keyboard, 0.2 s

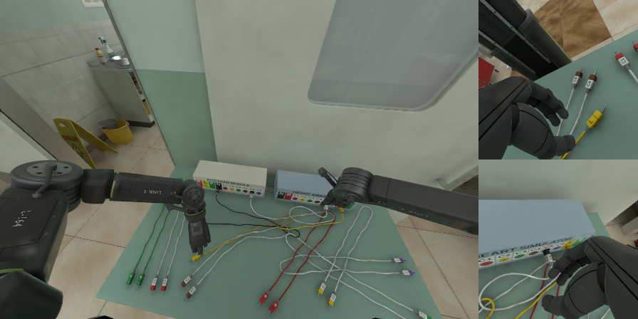R 312 521 296, -30 95 1, 84 26 48, 19, tips 12 23 104, 20 55 105, 5 55 105, -9 34 55, -18 33 50. L -143 600 186, -3 100 6, -23 -6 97, 19, tips 13 -23 104, 20 -55 105, 5 -55 105, -8 -34 55, -18 -33 50. Base. Camera 694, 0 71 70, 100 0 0

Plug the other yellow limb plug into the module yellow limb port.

L> d6 f9 s6 k2 q5 j3
